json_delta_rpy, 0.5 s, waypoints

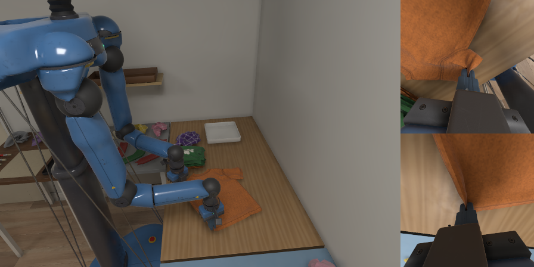R 429 -196 28, 0 0 -100, 95 30 0, 3. L 304 27 51, -2 3 -100, -82 -58 0, 3. Camera 326 -835 895, 10 84 -53, 99 -14 -5

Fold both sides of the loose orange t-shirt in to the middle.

{"right": {"position": {"x": 10.3, "y": 2.6, "z": 14.4}, "rotation": {"roll": -1.3, "pitch": 3.7, "yaw": -0.1}, "grip": 0.00}, "left": {"position": {"x": 34.1, "y": 14.3, "z": 33.1}, "rotation": {"roll": -1.4, "pitch": 3.4, "yaw": -9.9}, "grip": 0.00}}
